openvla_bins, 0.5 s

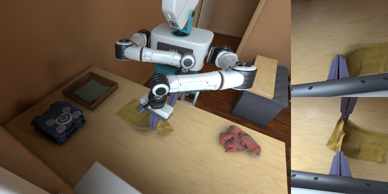R 122 60 771, -23 84 49, -79 -46 41, 2. L 36 137 692, -4 69 72, -80 -46 39, 2. Base. Camera 690, 0 -70 -71

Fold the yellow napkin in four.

128 142 131 126 129 127 0 130 140 134 129 133 126 1 128 128 128
